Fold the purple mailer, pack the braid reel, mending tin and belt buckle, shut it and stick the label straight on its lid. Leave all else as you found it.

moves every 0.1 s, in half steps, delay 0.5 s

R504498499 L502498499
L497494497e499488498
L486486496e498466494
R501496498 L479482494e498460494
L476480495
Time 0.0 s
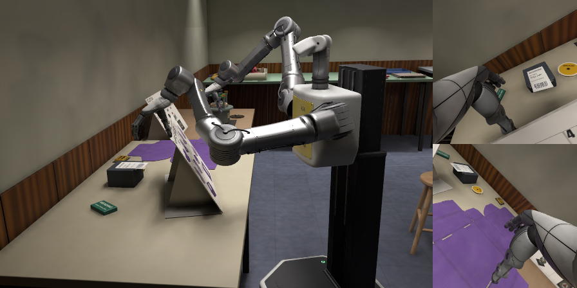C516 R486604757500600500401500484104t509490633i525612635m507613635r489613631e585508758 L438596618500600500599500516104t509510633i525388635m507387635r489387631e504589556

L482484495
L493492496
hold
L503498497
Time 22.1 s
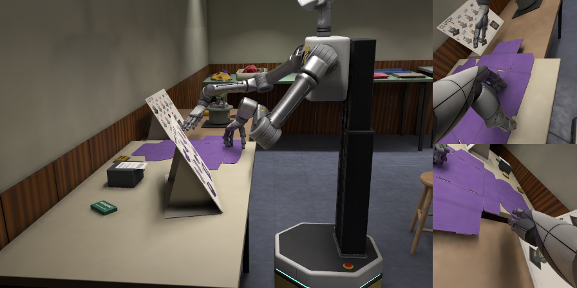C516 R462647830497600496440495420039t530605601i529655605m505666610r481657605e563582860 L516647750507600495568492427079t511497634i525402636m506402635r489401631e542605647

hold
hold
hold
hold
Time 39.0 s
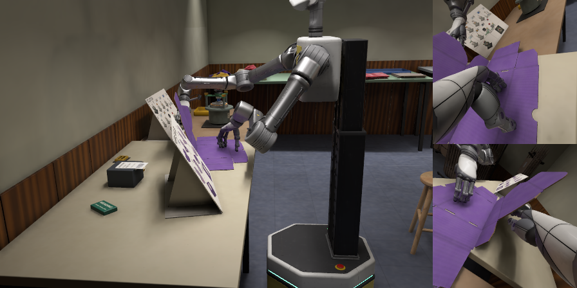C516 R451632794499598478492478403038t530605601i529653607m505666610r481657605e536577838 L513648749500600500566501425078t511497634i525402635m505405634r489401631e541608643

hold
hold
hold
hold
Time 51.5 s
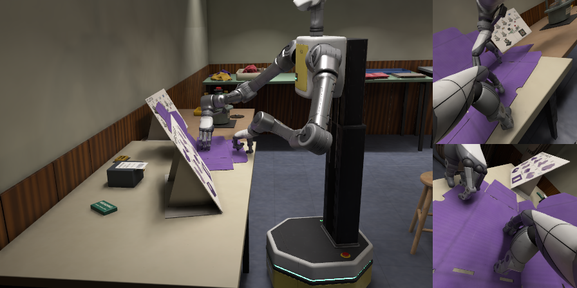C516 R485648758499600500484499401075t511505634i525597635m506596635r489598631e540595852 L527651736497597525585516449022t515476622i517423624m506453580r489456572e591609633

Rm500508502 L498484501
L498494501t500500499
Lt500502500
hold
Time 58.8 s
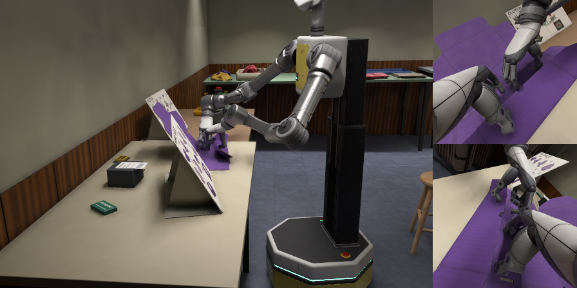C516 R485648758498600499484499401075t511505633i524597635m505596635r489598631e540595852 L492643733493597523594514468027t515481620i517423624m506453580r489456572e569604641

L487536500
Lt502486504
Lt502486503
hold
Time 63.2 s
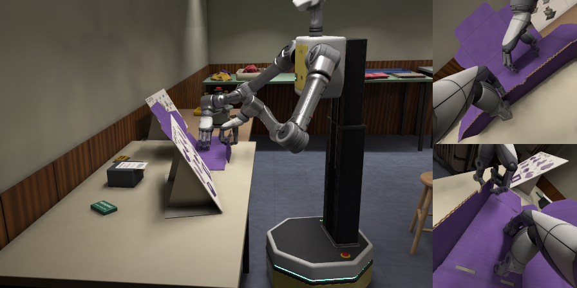C516 R484648758499600499483499401076t511504633i524597635m506595635r489598631e540595852 L510640729494600500599506489000t518460622i519437624m506453580r489456572e572610646

Lt501487495i502509493r500500497
L500500500t501487495i502510494m500500496r500500497
Lt501487495m500500497r500500497
Lt501488495m500500497r500500497
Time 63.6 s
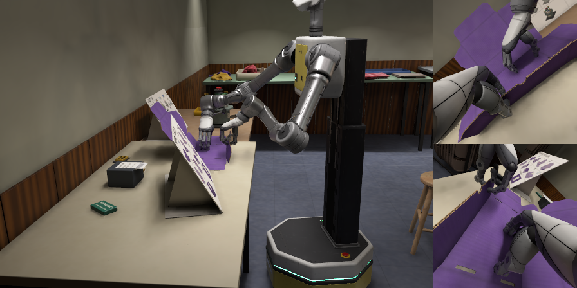C516 R484648758499600499483499401076t511504633i524597635m506595635r489598631e540595852 L510640729494600500599506489000t518459623i519442625m506453580r489456572e572610646

Lt501488495m500500497r500500497
R505516503 Lt501488495m500500497r500500497
R505508503 Lt501488495m500500497r500499497
R507498502 Lt501488495m500500497r500499497
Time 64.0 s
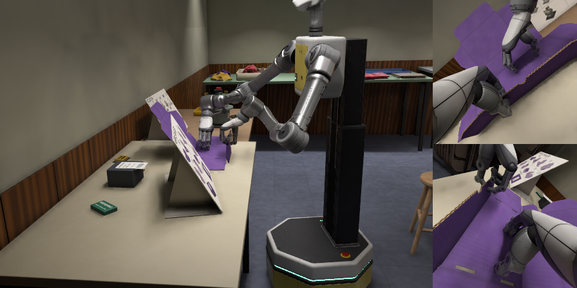C516 R484648758499600499483499401076t511504633i524596635m506595635r489598631e540595853 L510640729494600500599506489000t518457622i520443623m507452577r489456569e572610646

R506490500 Lt501488495m500500497r500499497
R504486501 Lt501488495m500500497r500499497
Rm500501500 Lt501489495m500500497
R506496505 L507500504500496500500t501489495m500499498r500499499
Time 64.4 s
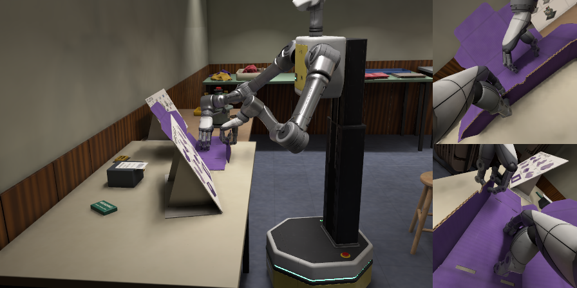C516 R484648758499600499483499401076t511504633i524597635m506595635r489598631e540595853 L509640729494600501599506489000t518457622i520442623m507452573r489456564e572610646

R507500510500498500500 L514500511500492500500t501489495m500499498
R508500512 L519498515500492500500t501489496
L521500515500492500500t501489496
L523500514500490500500t501489496
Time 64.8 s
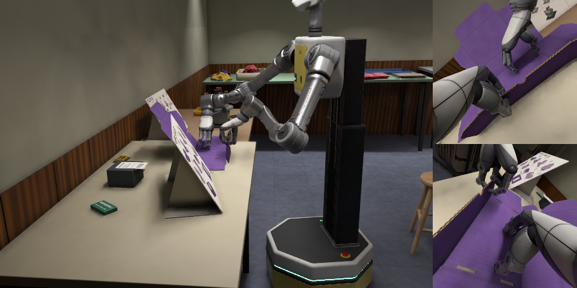C516 R485646758500600500484500401074t511506633i525596636m506596635r489598631e540595853 L509640729494600501599506489000t519456622i520442623m507452570r489455561e572610646

L523500514500490500500t501489495
L516498512500492500500t501489495i501511494
L508500506t501489495
Lt501489496
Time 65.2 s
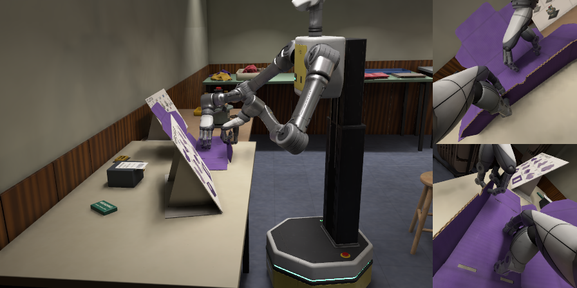C516 R486647760500600500484500401075t511506633i525596636m506597635r489598631e540594855 L512640731494600501600506493000t519456622i520442623m507451567r489454561e573613650

Lt501489496
Lt501489496
Lt501489495 B495499499
Lt501489495 B482497498
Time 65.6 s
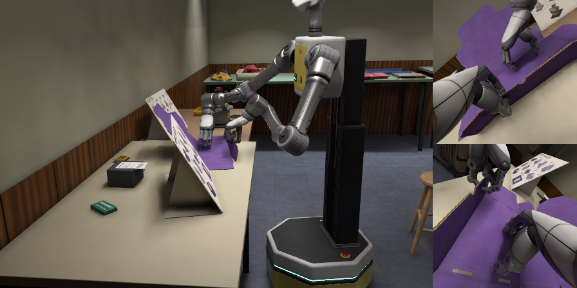C516 R486647760500600500485500401075t511506633i525596636m506597635r489598631e540594855 L515640733494600500600506500000t519456622i519442623m507451567r489454561e575616654

Lt501489495 B467494497
R511494503 Lt501488496 B458493496
Lt501488496 B460493495
Lt501489496 B472495496
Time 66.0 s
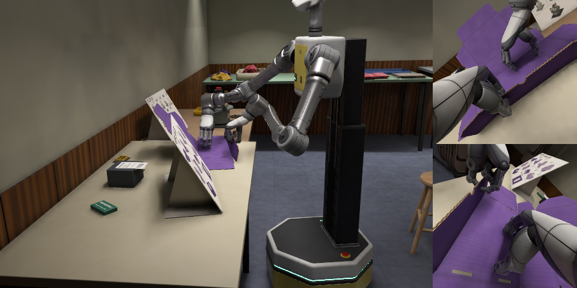C516 R486647760500600500484500401075t511506633i525596636m506597635r489598631e541594855 L515640733494600500600506500000t519456622i519442623m507451567r489454561e575616654

Lt500489495
Lt500489495
Lt500489495
Lt500489496
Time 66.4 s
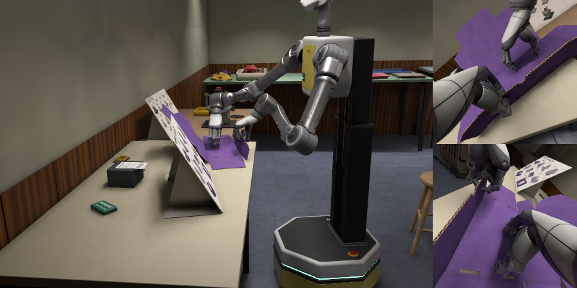C516 R502646766499600500483500401075t511506633i525596636m506597635r489598631e557594860 L531639738494600500600506499000t519456622i519442623m507451567r489454561e589616658

Lt500489496i502510495
Lt500489496
Lt500489495
L500500500499500498500t500489495
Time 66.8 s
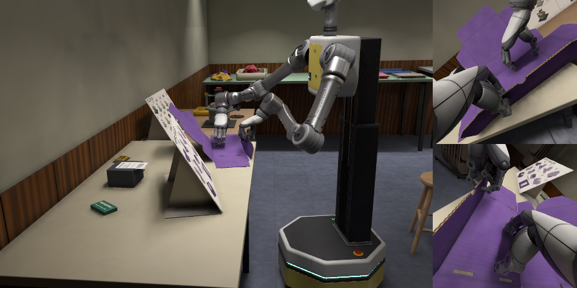C516 R503647767500600500483500401075t511506633i525596636m506597635r489598631e560594860 L532640739495600500600505498000t519456622i519442623m507451567r489454561e591616659

Lt500489495
Lt500489496
Lt500491496i502509495
R502512501 L502498499t500496498i501504498
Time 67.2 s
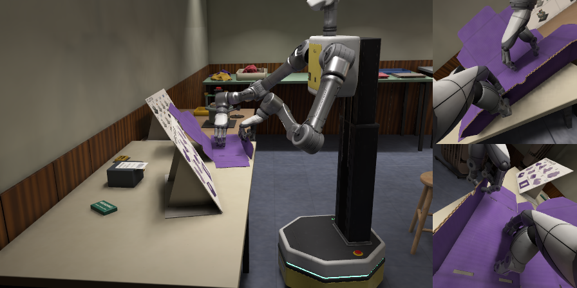C516 R504647767500600500483500401075t511506633i525596636m506597635r489598631e560594861 L533640739494600500600506498000t519456622i519442623m507451567r489454561e591616659

R502528501 Lt500501500i499500500
R502526499 Li500499500
Rt500500501i500501500 Li500499500
Lt500500499
Lt500502499i500498499
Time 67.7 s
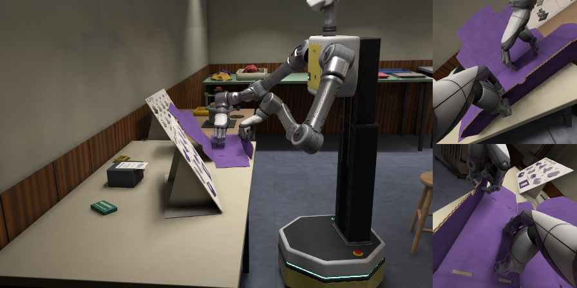C516 R504647767500600500483500401075t511506633i525596636m506597635r489598631e560595860 L533640739495600500600505498000t519456622i520442623m507451567r489454561e591616659

R503522503i500502500m500502501 Lt499506499i499494499m500501503r500501502
L500498500t498511500i498491500m500502507r500501506
Ri500503500m500503501 L500478500t498512501i498489501m500502508r500503507
L500452500t498512501i499489501m500501508r500502507
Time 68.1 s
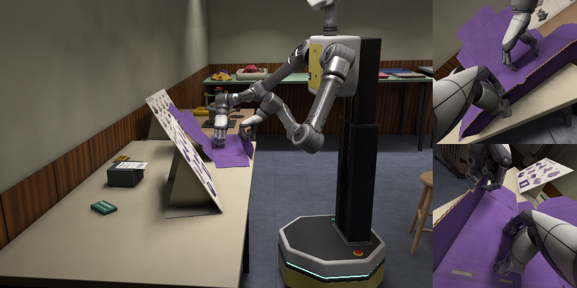C516 R504648766499600499483499401074t511505634i525595635m506596635r489598631e560595860 L533640739495600500600505498000t518458622i519440624m507451567r489454561e591616659

L496436493500502500500i499492500m500500506r500501505
Ri500504500m500504501 L493434483500506500500
L486450467501516502500m500499502e482466453
L480470454501528504500r500500501e500452421
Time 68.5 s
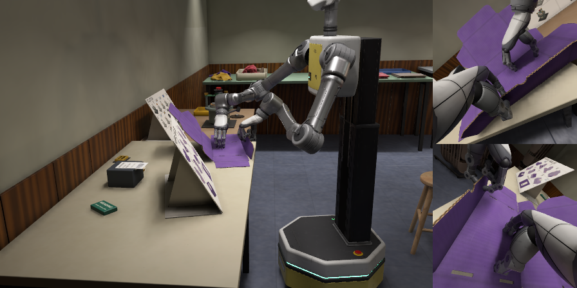C516 R504648766499600500483499401074t511505634i525595635m506595635r489598631e560595860 L533638739495600500600505498009t517468622i518431623m507453573r489456566e590616660

L477482442502536506500e518442399
L473482437504538507500m500500501e527434394
Rm500504502 L472482433504538507500
Rt500500499i500504500 L472482433504538505500
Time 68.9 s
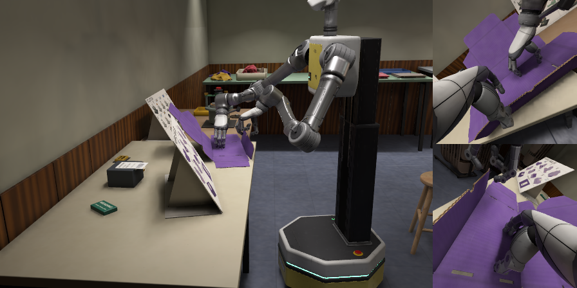C516 R504648767499600500483499401074t511505634i525596636m506596635r489598631e560595860 L532626736494600501600506493021t515475622i517423623m507453579r489457571e586612657

Rm500505502 L472482433504538505500
L473484435504536505500
Rt500501500 L471486436504536507500
Ri500498500m500506502 L467488439504536507500
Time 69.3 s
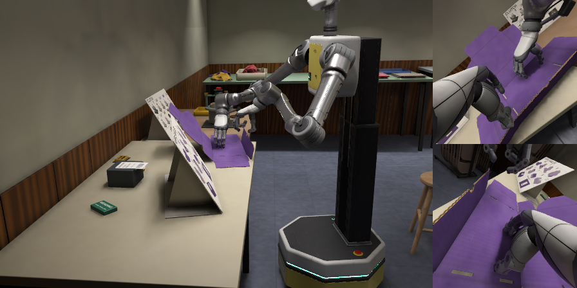C516 R504648767499600500483499401074t511505634i525596636m506596635r489598631e560595860 L527623726491600503595510471021t515475622i517423623m507453580r489457571e590599636

Ri500497500 L461494439504530505500
Rt500501501m500507502 L452498435503522503500
Ri500498500 L438508431502514501500
Rt500502501 L427516428502508499500
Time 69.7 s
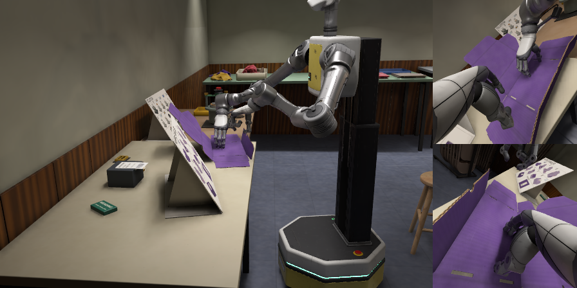C516 R504648766499600499483499401077t511505633i525600636m507595635r489598631e560595860 L521619711488599508582514445021t515475622i517423623m507453580r489457571e596582620

Rm500508502 L420522428500506500500
R503522503501500498500i500499500 L419522430500506500500
L428520440
Rm500509502 L442518450500504500500
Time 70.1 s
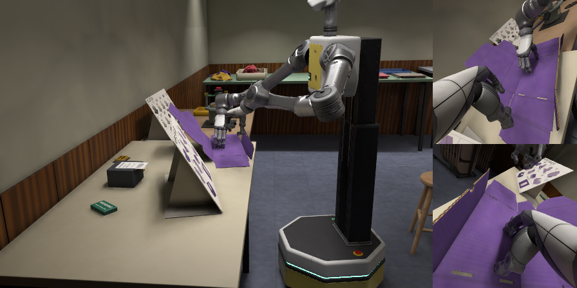C516 R504648766499600499483499402075t511505634i525597636m507595635r489598631e560595860 L511619698487598512571517432021t515475622i517423623m507453580r489457571e596566613

L466510470
L486504489
Rt500502500m499510502
hold
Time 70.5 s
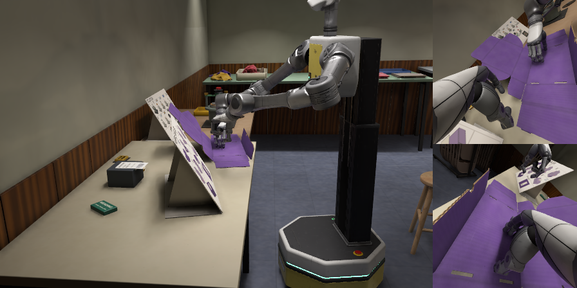C516 R504648766499600499482499402075t511505634i525597635m507595635r489598631e560595860 L497623686488598513568518429021t515475622i517423623m507453580r489457571e589558614

Rt500502500m499510502
Lt501494501i500492503m500500503
Rm499511501 Lt504473503i500474506m499494526r500500514
Lt509445496i505442496m497453554r497481546
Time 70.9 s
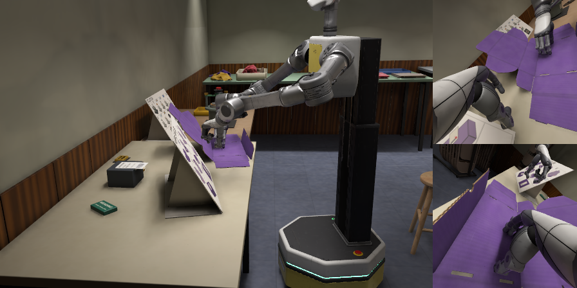C516 R504648766499600499482499402075t511505634i525597635m507595635r489598631e560595860 L491625680488598513567518428021t515475622i517423623m507453580r489457571e587557615

Rt500502500 Lt513432482i507439485m495396536r493430556
Rm499511502 Lt511446477i509451476m499391503r492396526
Li508477483m503431481r494405488
Rm499512502 Lt502490491i505493494m503479486r499458483
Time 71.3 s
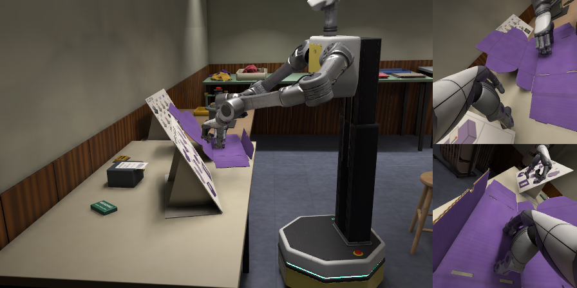C516 R504648766499600499483499402075t511505634i525596635m507596635r489598631e560595860 L491625680488598513567518428020t516473623i517419625m507453582r489457571e587557615

Rt500502501 Li503503503m501499499r500489491
Lt499503501i502512511m501536519r502520513
Lt498509500i503524519m501594508r504570516
Lt498514498i502527519m501611463r507605480
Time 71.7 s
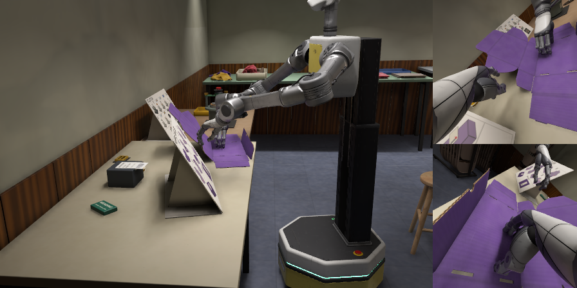C516 R504648767499600499483499402075t511505634i525597635m507596635r489598631e560595860 L491625680488598513567518428037t528404609i525351610m503349623r482375627e587557615

Lt498513498m501576434r507587445
Lt498510500i500511505r504540437
Rt500501500m498512501 Lt499505501i500505502
Rm498513501 Lt500502500
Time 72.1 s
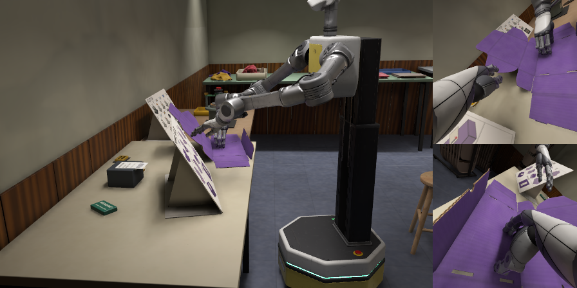C516 R504648767499600499483499402074t511506634i525596635m507596635r489598631e560595860 L491625680488598513567518428015t529401604i530359618m505380635r483375626e587557615

Lr500499496
L496522501500496500500
Rt500501500 L495552504500494500500
L493584512500494500500
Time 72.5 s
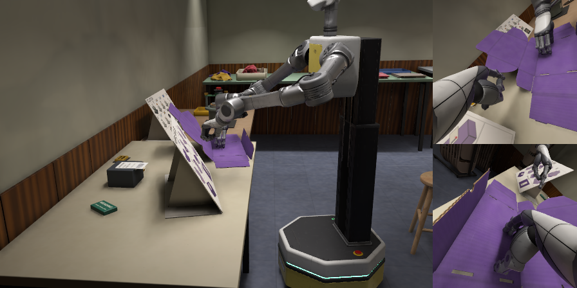C516 R504648767499600500483499402074t511506634i525596635m507596635r489598631e560595860 L491625680488598513567518428000t527414603i531380631m506456571r490460567e587557615

L493600525501496502500
Rm499511502 L497600540501500502500
Ri500501500 L504584549501502504500
Rm500510502 L522540539501504504500
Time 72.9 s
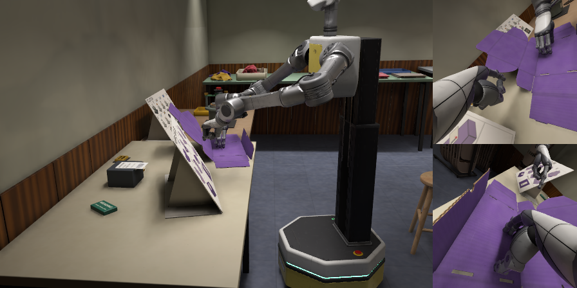C516 R504648767499600500483499401075t511506634i525596635m506598635r489598631e560595860 L490630680488598513569517429000t527415602i531381631m506456570r490459563e586560616

Rt500501500 L547492526
L559460522498504501500i503498499
L564456533i503498499
L556464550500504500500
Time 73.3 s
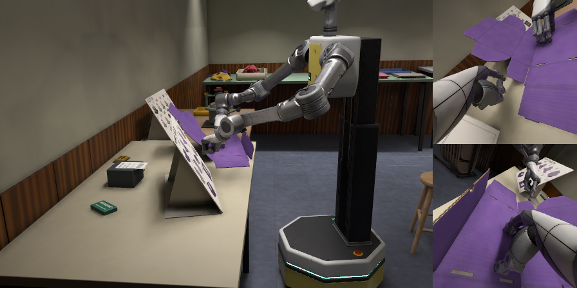C516 R504648767499600499483499402075t511505634i525596635m506598635r489598631e560595860 L489649687487598513569519430000t527415602i528383632m506456570r490459563e584574622

L548476565500502500500
L531490576500498500500
Rm500509501 L517500585
L496512585500498500500i501500500
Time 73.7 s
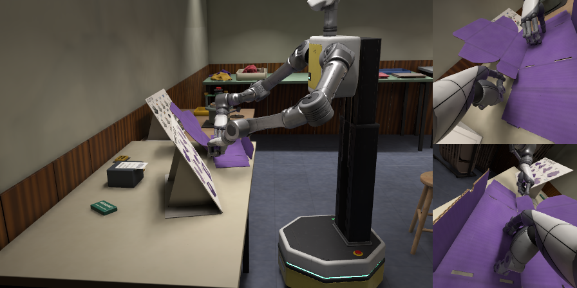C516 R503648767498600499482499402076t511505634i525597635m506598635r489598631e561595860 L499646691487598514568519429000t527415602i530382631m506456570r490459563e592576619

L477524578500498500500
L462532561500496500500
L459534545i500500499
L470524526
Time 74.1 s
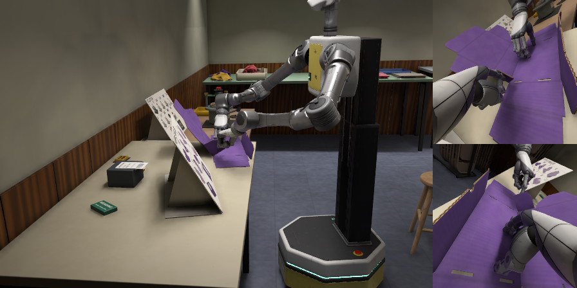C516 R503648767498600499482499402076t511505634i525597635m506598636r489598631e561595860 L507641705486598514568519429000t527415602i532381631m506456570r490459563e594586623

Rm500508501 Li499500500
L512490490i499499500
L532472476
Rt500500501 L539466455500502500500i499500500
